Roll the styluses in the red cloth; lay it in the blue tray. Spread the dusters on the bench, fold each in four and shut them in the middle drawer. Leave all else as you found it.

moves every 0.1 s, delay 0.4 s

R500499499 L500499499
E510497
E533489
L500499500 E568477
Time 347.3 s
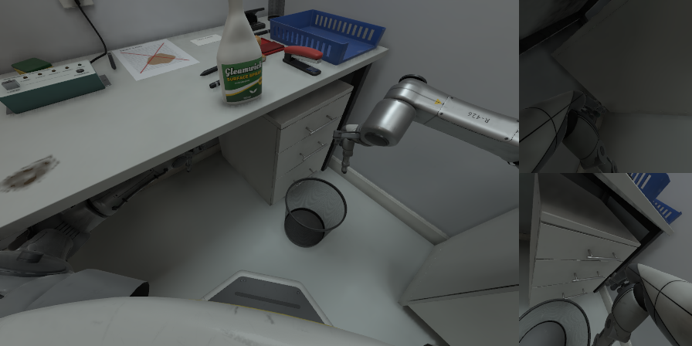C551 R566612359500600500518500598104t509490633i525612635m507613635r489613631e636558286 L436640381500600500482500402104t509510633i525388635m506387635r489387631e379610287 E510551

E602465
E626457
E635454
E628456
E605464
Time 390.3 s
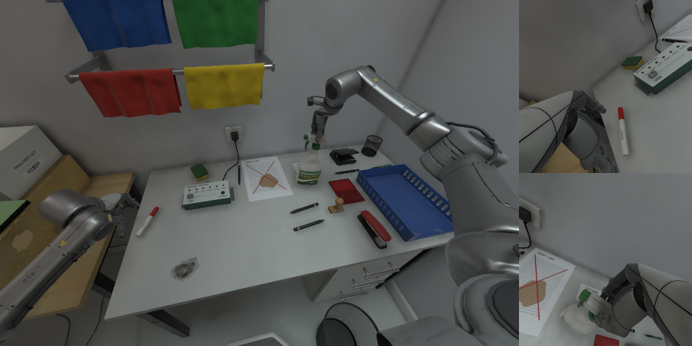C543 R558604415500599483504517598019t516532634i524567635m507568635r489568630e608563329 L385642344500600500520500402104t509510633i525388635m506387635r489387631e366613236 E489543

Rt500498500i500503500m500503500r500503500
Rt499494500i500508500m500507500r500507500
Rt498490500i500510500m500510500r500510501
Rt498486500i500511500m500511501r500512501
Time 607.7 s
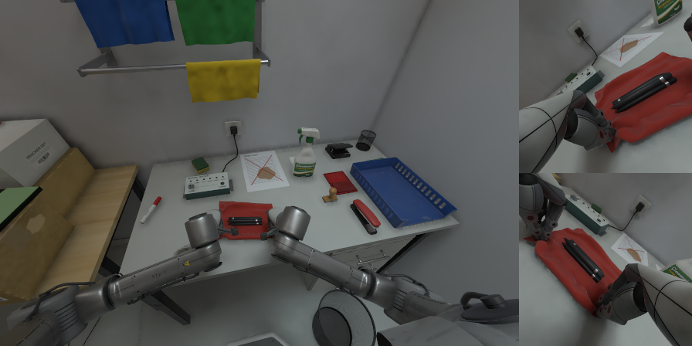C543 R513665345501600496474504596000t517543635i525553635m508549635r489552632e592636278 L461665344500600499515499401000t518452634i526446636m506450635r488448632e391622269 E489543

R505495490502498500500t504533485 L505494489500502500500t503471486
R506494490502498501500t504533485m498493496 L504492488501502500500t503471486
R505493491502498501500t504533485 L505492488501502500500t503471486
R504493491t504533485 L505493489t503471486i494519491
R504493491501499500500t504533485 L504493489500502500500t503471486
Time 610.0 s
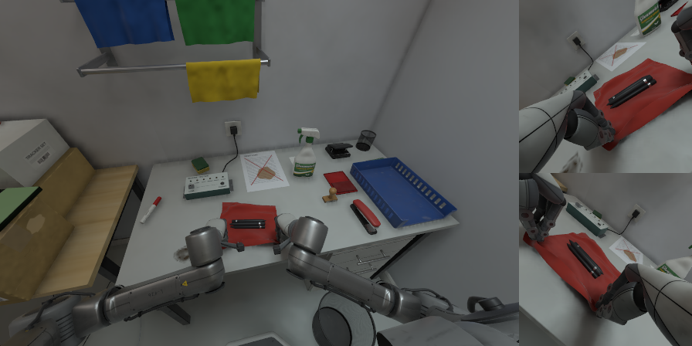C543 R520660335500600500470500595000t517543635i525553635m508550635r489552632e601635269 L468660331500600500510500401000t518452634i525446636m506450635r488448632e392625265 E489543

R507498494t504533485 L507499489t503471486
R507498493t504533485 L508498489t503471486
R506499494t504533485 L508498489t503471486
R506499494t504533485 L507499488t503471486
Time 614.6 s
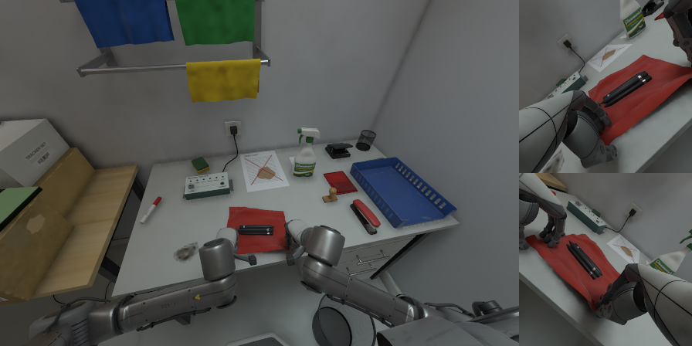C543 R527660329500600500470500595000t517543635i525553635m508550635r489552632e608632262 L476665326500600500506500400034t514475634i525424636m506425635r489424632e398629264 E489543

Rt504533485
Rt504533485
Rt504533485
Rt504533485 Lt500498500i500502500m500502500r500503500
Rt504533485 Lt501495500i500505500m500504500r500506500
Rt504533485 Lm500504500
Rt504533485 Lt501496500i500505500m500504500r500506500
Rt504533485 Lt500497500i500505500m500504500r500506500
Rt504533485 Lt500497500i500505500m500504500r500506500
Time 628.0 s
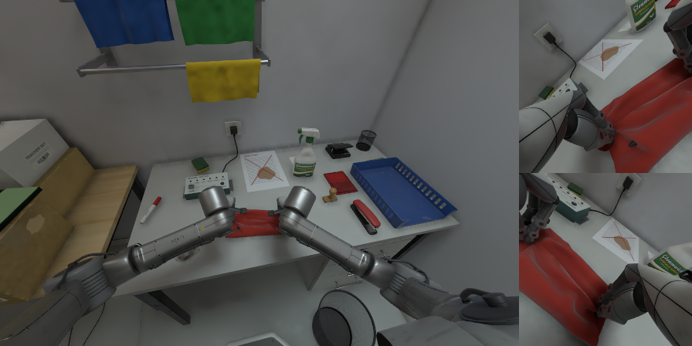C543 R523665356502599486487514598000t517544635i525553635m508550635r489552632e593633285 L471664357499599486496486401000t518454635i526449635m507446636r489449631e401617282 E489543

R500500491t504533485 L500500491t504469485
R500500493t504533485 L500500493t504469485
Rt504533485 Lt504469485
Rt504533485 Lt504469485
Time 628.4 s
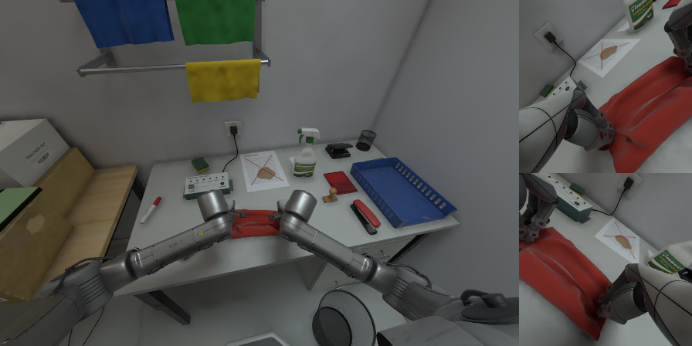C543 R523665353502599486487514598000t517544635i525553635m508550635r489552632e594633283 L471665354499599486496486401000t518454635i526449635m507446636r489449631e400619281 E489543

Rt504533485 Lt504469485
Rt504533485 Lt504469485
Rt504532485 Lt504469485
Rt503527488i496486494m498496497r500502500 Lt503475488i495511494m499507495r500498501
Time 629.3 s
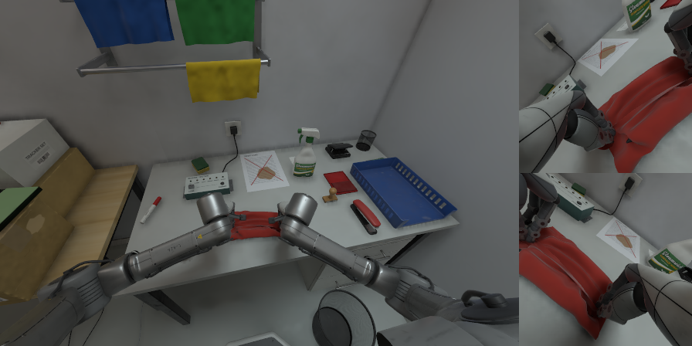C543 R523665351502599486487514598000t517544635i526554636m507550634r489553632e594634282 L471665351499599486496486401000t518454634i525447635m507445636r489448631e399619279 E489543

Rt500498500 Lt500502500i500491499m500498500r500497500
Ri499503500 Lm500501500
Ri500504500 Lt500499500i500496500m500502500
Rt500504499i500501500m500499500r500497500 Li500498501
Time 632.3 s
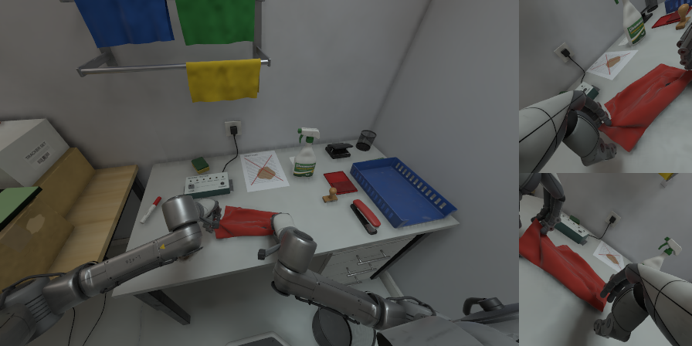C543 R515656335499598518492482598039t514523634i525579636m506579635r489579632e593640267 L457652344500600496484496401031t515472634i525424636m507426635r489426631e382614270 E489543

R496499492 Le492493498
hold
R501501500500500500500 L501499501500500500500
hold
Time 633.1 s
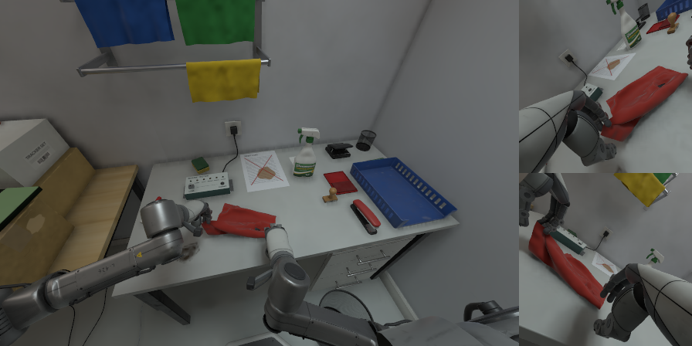C543 R509655327498594534494466594039t514523634i525579636m506579635r489579632e590643256 L450648340500600500478500403030t515473634i524427635m507426635r489426631e373609264 E489543

Rt509550491i503551488m500551499r498526501 L500499499
Rt514568473i503559476m499571484r495559488
Rt512556471i502544476m498563474r494559480
Rt508536473m498535477r494545475
Rt503514488i500510491m499514487r497520484
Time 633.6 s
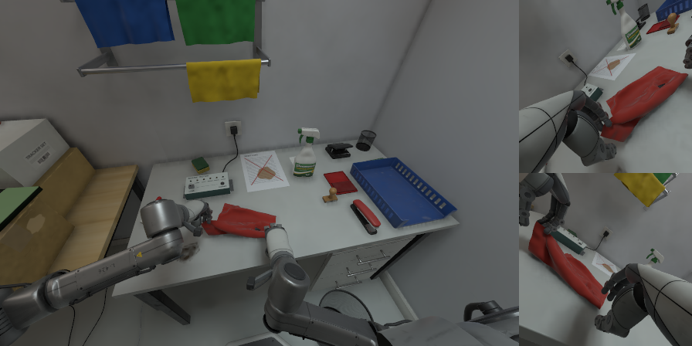C543 R509655327498594534494466594040t516536634i526596636m506589638r489584632e590643256 L450648341500600500478500403030t515473634i525427635m507426635r489426631e373609264 E489543

Ri500506493m500506494r498509491
Rt500502498m500503497
R494501498499501500500r500502498 L502502502
R485503497498502500500e480506505 L504506505500499500500
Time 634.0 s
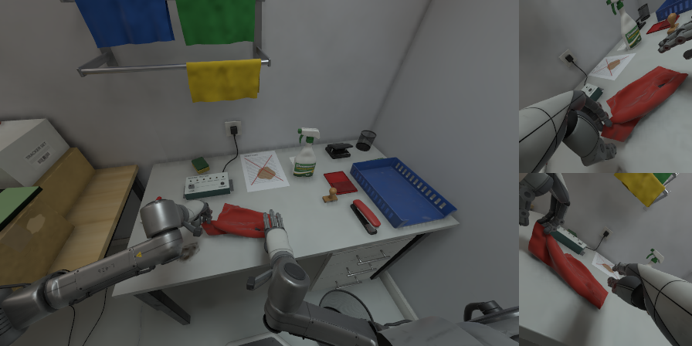C543 R509655327498594534494466594038t530601604i528650610m505662614r482651611e590643256 L450648340500600500478500403030t515473634i525427635m507426635r489426631e373609264 E489543

R479504496497503500500e473508505 L506509508500498500500
R477504496497503500500e470508504 L506510509500497500500
R477505495497503500500e470507502 L506509509500497500500
R478505495497503500500e471506502 L506509508500497500500
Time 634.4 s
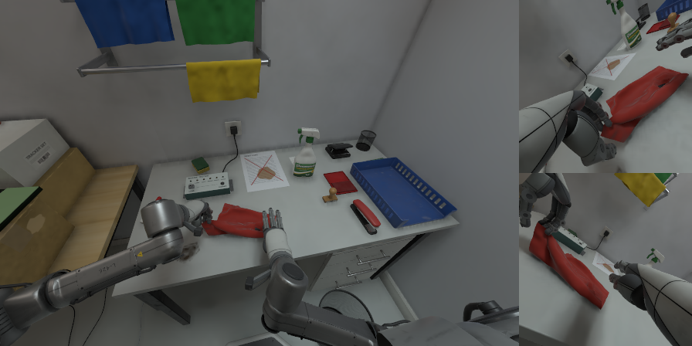C543 R507655327498594533495467594039t530605601i529655604m505666610r481656605e589643256 L450649341500600500478500403030t515473634i525427635m507426635r489426631e373609264 E489543

R478505495497503500500e471505501 L505509507501498500500
R478505496497503500500e471504501 L504510505
R478504496497503501500e472503501 L503510504501499500500
R478504496497503501500e472502501 L503510504500498500500
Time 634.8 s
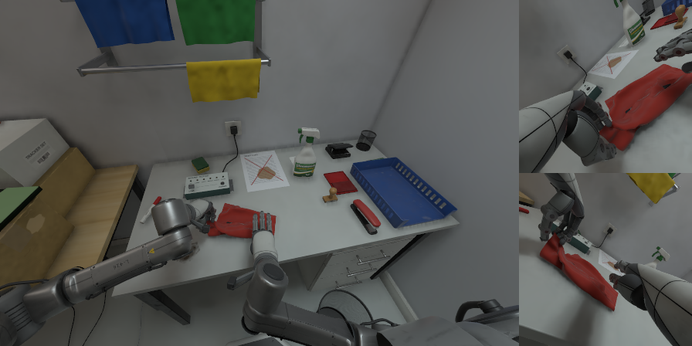C543 R498657325500596529499471596039t530605601i529655604m505666610r481657605e578646257 L453653345500600499481499402030t515473634i525427635m507426635r489426631e377611266 E489543

R478505495497503500500e472501501 L503510503
R478505495497503500500e473500501 L502510503500499500500
R478505496496503500500 L503510504
R478505496497503500500 L503510504501499500500
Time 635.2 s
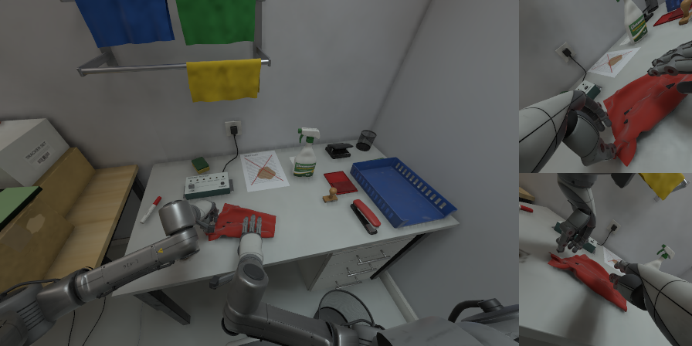C543 R489660323501597525503475597039t530605601i529655604m505666610r481657605e566648257 L454657348500600500483500401030t515473634i525427635m507426635r489426631e380614267 E489543

R484503497498502500500 L503507502
R493501498499501501500 L501503500500499500500
hold
hold
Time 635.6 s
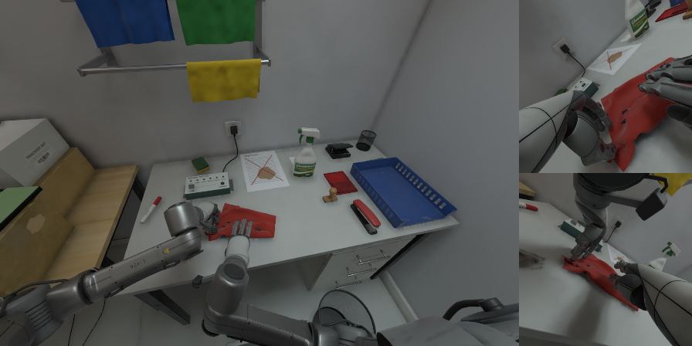C543 R480662322502598520508480598039t530605601i529655604m505666610r481657605e555648257 L455662349500600499485499401030t515473634i525427635m507426635r489426631e383616267 E489543

hold
hold
hold
hold
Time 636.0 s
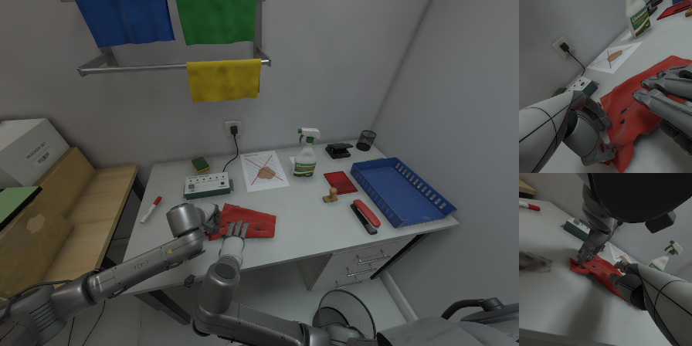C543 R477663321502598519509481598039t530605601i529655604m505666610r481657605e550648256 L455663350500600500486500401030t515473634i525427635m507426635r489426631e384617267 E489543

R502499499
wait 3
L500492500500501500500
L499484501500502500500
L498479501500502500500
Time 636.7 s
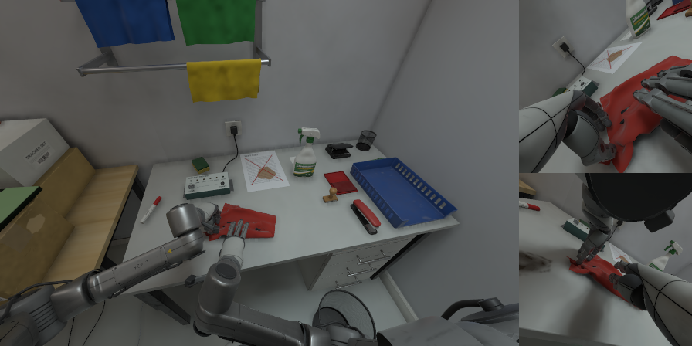C543 R477663321502598519509481598039t530605601i529655604m505666610r481657605e551648256 L455663350500600500486500401030t515473634i525427635m507426635r489426631e384617267 E489543

L497480502500503501500
L493484505500506500500
L489488509500509500500
L486489512500511500500
L486489512500511500500
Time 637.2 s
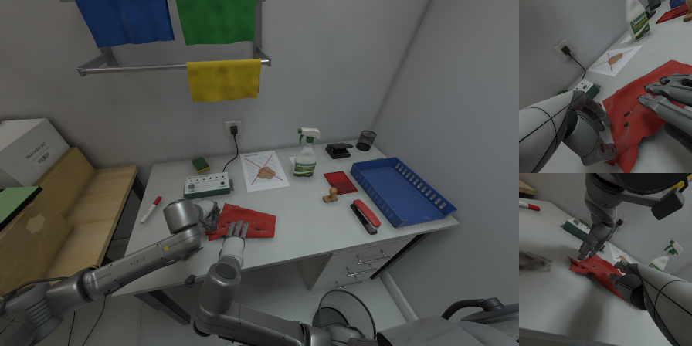C543 R477663321502598519509481598039t530605601i529655604m505666610r481657605e551648256 L455658350500600500484500401030t515473634i525427635m507426635r489426631e382615268 E489543

L486489512500511500500
L486490511500511500500
L486489511500511500500
L486490511500510499500
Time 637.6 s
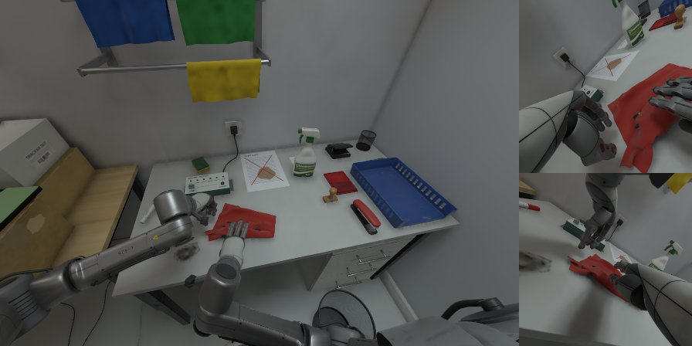C543 R477663321502598519509481598039t530605601i529655604m505666610r481657605e551648256 L451653353500600500473500404030t515473634i525427635m507426635r489426631e377608271 E489543

L492493507501506499500
L498497502
hold
hold
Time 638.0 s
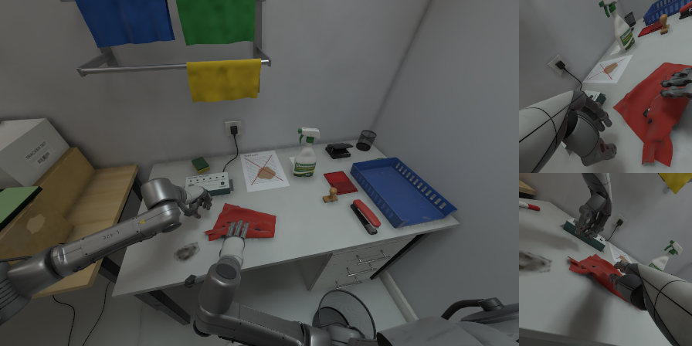C543 R477663321502598519509481598039t530605601i529655604m505666610r481657605e551648256 L445649358500600499458499409030t515473634i525427635m507426635r489426631e372599273 E489543

hold
hold
hold
hold
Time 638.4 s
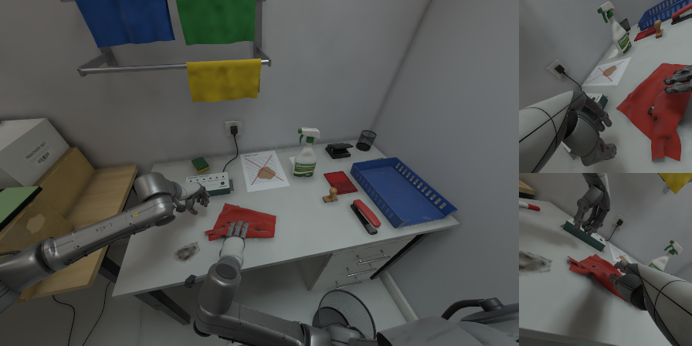C543 R477663321502598519509481598039t530605601i529655604m505666610r481657605e551648256 L442648360501600500453500412030t515473634i525427635m507426635r489426631e370596273 E489543

L502499499
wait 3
R499503498500502500500
R498507497500503500500
R497509497500504500500
R497509497500504500500
R498509497500504500500
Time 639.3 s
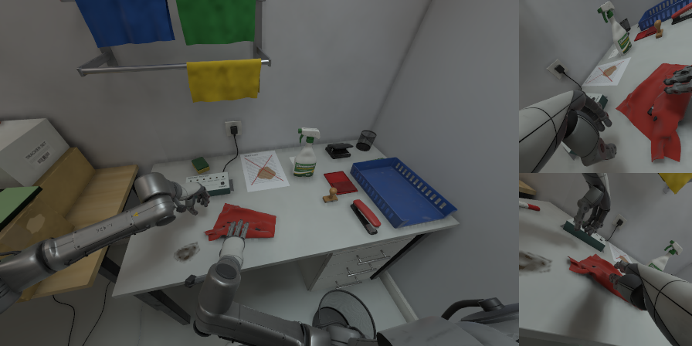C543 R477663321502598519509481598039t530605601i529655604m505666610r481657605e551648256 L443648360501600500453500412030t515473634i525427635m507426635r489426631e370596273 E489543

R498508496500504500500
R499505497
hold
hold
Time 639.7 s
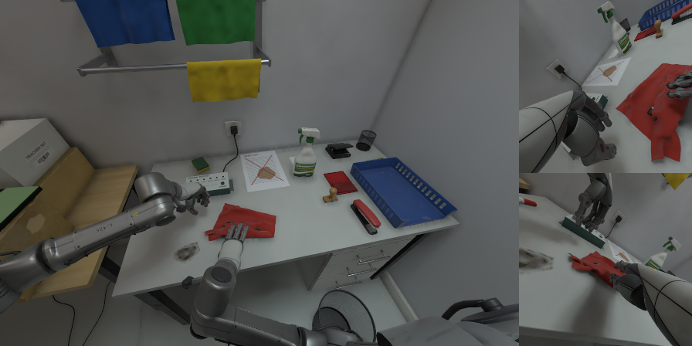C543 R476666320503598518514481597039t530605601i529655604m505666610r481657605e548648254 L443648360501600500453500412030t515473634i525427635m507426635r489426631e370596273 E489543

hold
hold
R501500500
hold
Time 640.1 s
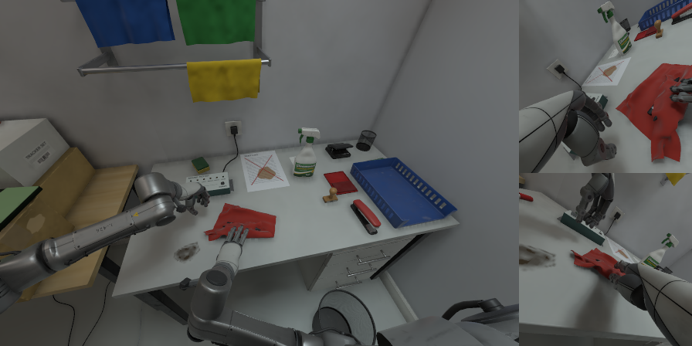C543 R475669319504598518518481597039t530605601i529655604m505666610r481657605e547648253 L443648360501600500453500412030t515473634i525427635m507426635r489426631e370596273 E489543

R501501499
R501501499
R501501499
hold
R501500499
hold
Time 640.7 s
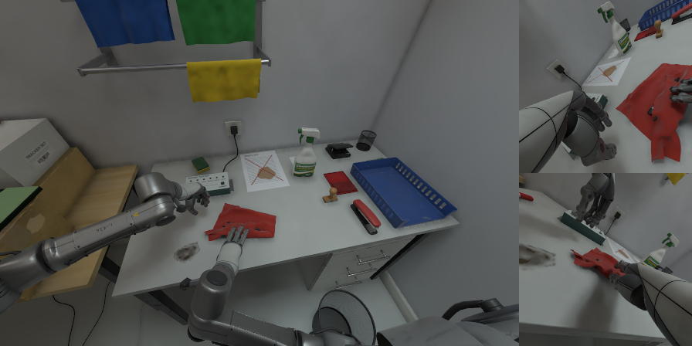C543 R475669319504598518518481597039t530605601i529655604m505666610r481657605e547648253 L443648360501600500453500412030t515473634i525427635m507426635r489426631e370596273 E489543

R501500500
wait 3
R501500501
R502500505
R502501508
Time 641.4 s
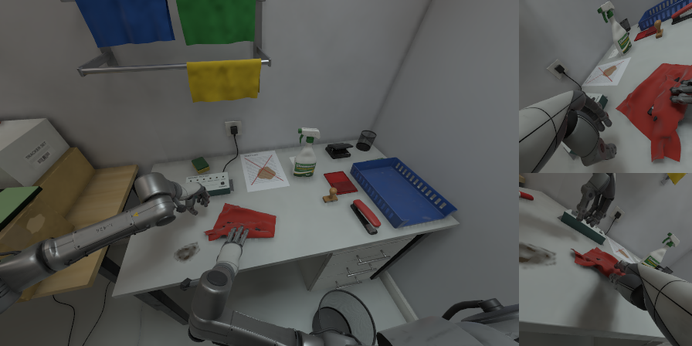C543 R475670319504598518518481597039t530605601i529655604m505666610r481657605e547648253 L443648360501600500453500412030t515473634i525427635m507426635r489426631e370596273 E489543

R503501509
R503500510
R503500510
R502501509
R503501509
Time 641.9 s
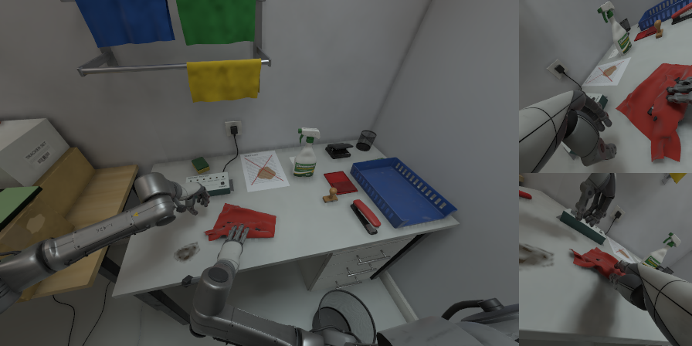C543 R475670322504598518518482597039t530605601i529655604m505666610r481657605e547648254 L443648360501600500453500412030t515473634i525427635m507426635r489426631e370596273 E489543

R503501509
R503501509
R502501509
R502501510
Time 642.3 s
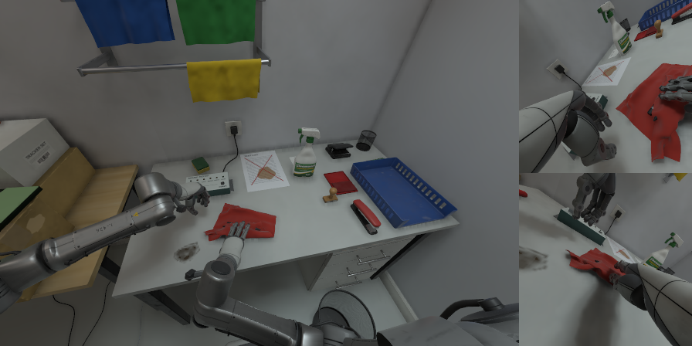C543 R476671326504598518518481597039t530605601i529655604m505666610r481657605e547648256 L443648360501600500453500412030t515473634i525427635m507426635r489426631e370596273 E489543

R502500508
hold
hold
hold
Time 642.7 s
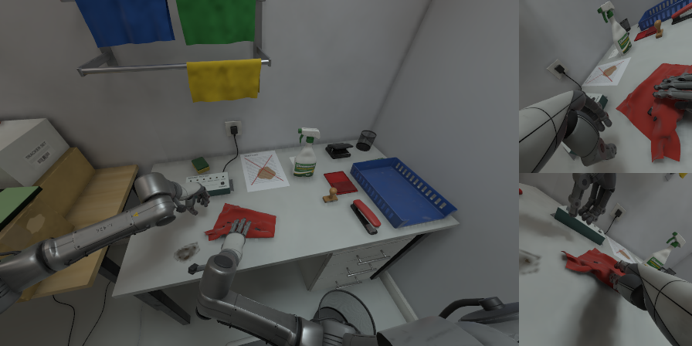C543 R477672330504598518518481597039t530605601i529655604m505666610r481657605e548648258 L443648360501600500453500412030t515473634i525427635m507426635r489426631e370596273 E489543

hold
R501496496
R500492492
R499490490501500500500
R499490490
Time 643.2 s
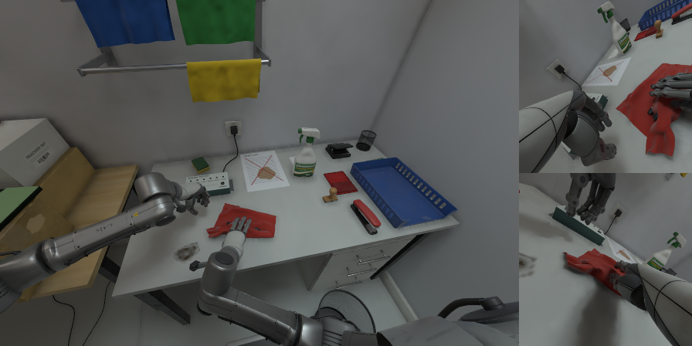C543 R477672331504598518518481597039t530605601i529655604m505666610r481657605e548647259 L443648360501600500453500412030t515473634i525427635m507426635r489426631e370596273 E489543

R499495487
R498500482
R498502479
R498502480 L501499499500500501500
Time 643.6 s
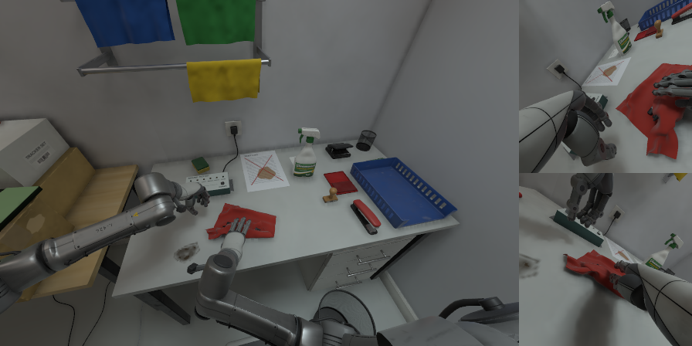C543 R477669329504598519518481596039t530605601i529655604m505666610r481657605e547648258 L443648360501600500453500412030t515473634i525427635m507426635r489426631e370596273 E489543

R499503487e503500496
R500505495
R501505499
R501505499
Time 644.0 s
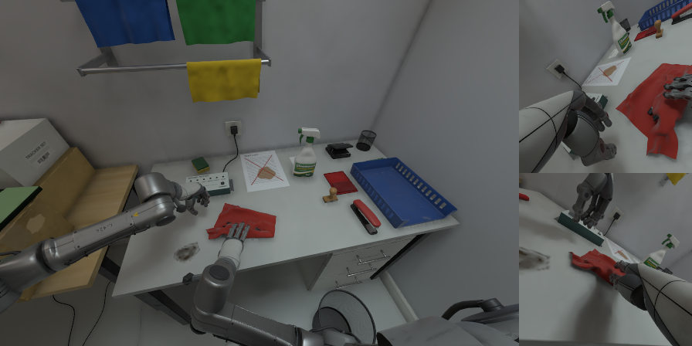C543 R476669322504598519518480596039t530605601i529655604m505666610r481657605e547648254 L443648360501600500453500412030t515473634i525427635m507426635r489426631e370596273 E489543

hold
hold
hold
R501500500
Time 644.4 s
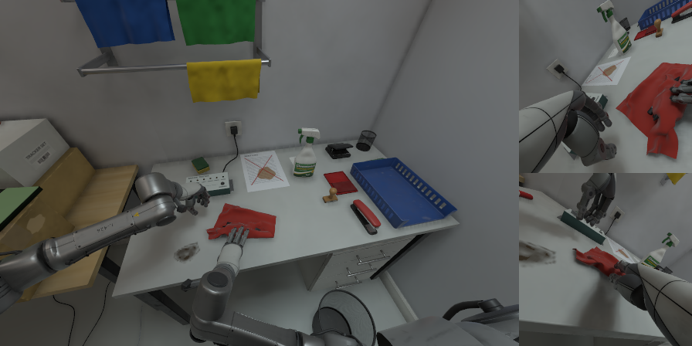C543 R475671319504598519518480596039t530605601i529655604m505666610r481657605e548648252 L443648360500600500453500412030t515473634i525427635m507426635r489426631e370596273 E489543

R501501500
R501501500
R501502499
R501502499
R501502499m500499501
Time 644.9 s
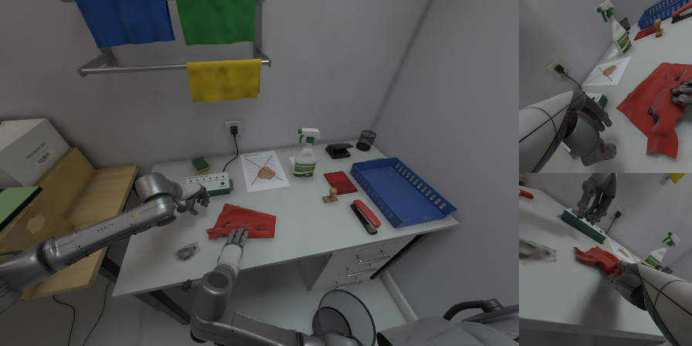C543 R475672319504598519518481596039t530605601i529655604m505666610r481657605e548648252 L443648360500600500453500412030t515473634i525427635m507426635r489426631e370596273 E489543

R501502500
Rm500497503
hold
Rm500496504
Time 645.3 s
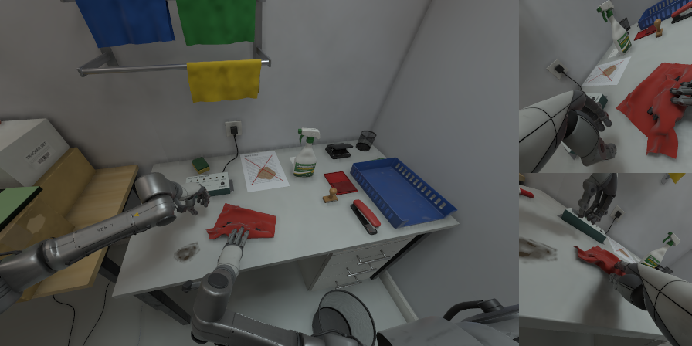C543 R475673319504598520518480596040t530605601i529655604m505667608r481657605e548648252 L443648360500600500453500412030t515473634i525427635m507426635r489426631e370596273 E489543

hold
R501501499499500501500
Rm500496504
hold
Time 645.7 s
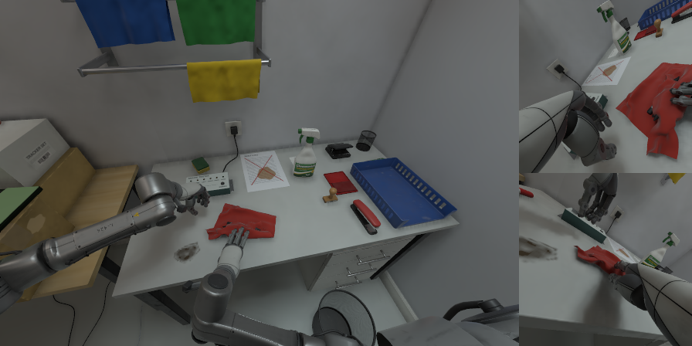C543 R476673320504598520518480596040t530605601i529655604m505667608r481657605e548648252 L443648360500600500453500412030t515473634i525427635m507426635r489426631e370596273 E489543

Rm500497504
Rm500496506
hold
Rm500495507
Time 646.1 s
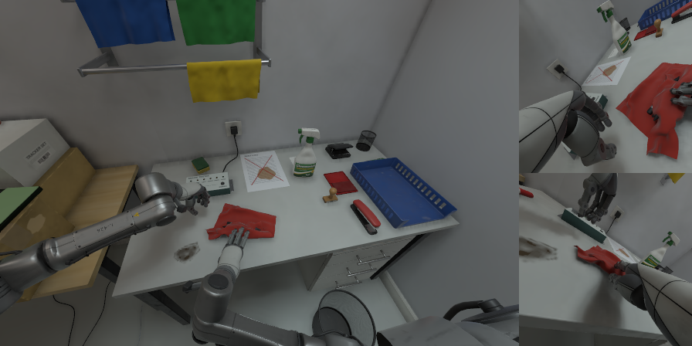C543 R476673320504598520518480596040t530605601i529655604m505667608r481657605e549648252 L443648360500600500453500412030t515473634i525427635m507426635r489426631e370596273 E489543

Rm500495506
Rm500497504
Rm500496505
Rm500502497
